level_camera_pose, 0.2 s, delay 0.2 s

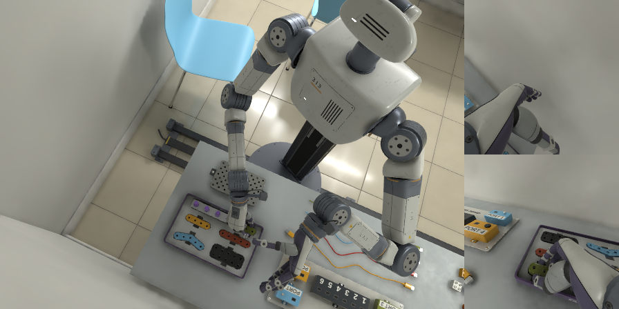R 153 1286 191, 45 86 -23, -44 0 -90, 11, tips 15 29 124, 15 65 125, 7 44 66, -10 42 59, -21 41 53. L 131 871 43, -97 19 -13, -19 -35 92, 96, tips 15 12 123, 21 -106 124, 4 -106 125, -13 -107 122, -28 -104 102. Base. Camera 1312, 6 93 36, 100 -7 0
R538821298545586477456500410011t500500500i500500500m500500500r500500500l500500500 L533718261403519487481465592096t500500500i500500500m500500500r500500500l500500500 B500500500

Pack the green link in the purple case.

R538822298545587478456500410015t500497500i500502500r500500499
